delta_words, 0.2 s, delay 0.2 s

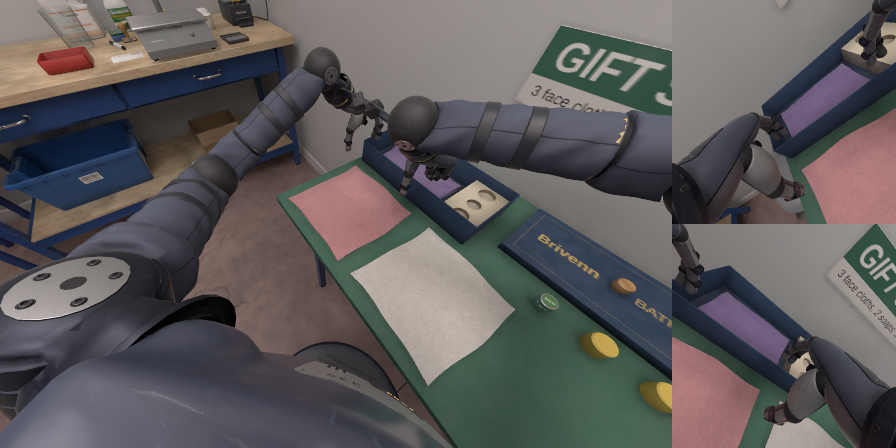R 194 373 392, 3 100 2, 80 -4 60, 78, tips 15 0 124, 24 93 125, 6 93 125, -10 41 66, -21 39 60. L 74 374 558, 3 100 3, -84 4 -54, 78, tips 15 0 124, 24 -93 125, 6 -93 126, -10 -40 66, -21 -39 60. Base. Camera 496, 0 81 58, 100 0 0

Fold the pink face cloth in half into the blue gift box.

R left 79 down 14 near 48 tipnear 2 tipleft 2 open 1t500500500i500501500m500500500r500500499l500500500 L left 76 down 14 near 47 tipnear 2 tipleft 2 open 1t499501500r500500500l500500500 B500500500
